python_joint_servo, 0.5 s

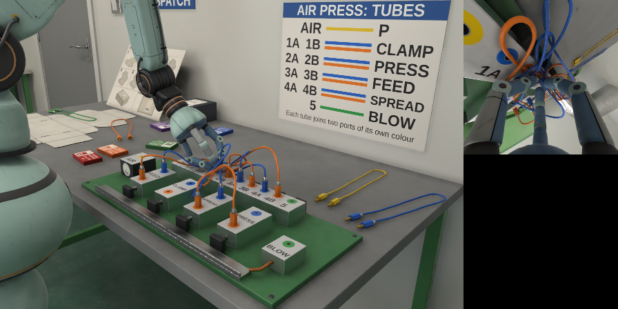R joints 10 36 128 89 -42 -27, 350 -242 62, 1 -70 -72, 25 -69 68, 12, tips 0 -16 146, 10 9 144, -12 5 145. Torso joints 292. Base. Camera -382 -778 406, 78 52 -34, 55 -83 0
arm.servo_j([0.174, 0.629, 2.235, 1.561, -0.738, -0.479])
arm.gripper.move(0.012)
arm.move_thumb(0.000, -0.016, 0.146)
arm.move_index(0.010, 0.009, 0.144)
arm.move_middle(-0.012, 0.005, 0.145)
torso.move(0.292)
base.move(0.000, 0.000, 0.000)

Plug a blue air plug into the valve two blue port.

arm.servo_j([0.218, 0.569, 2.239, 1.625, -0.654, -0.600])
arm.gripper.move(0.027)
arm.move_thumb(0.000, -0.023, 0.147)
arm.move_index(0.018, 0.010, 0.147)
arm.move_middle(-0.017, 0.011, 0.147)
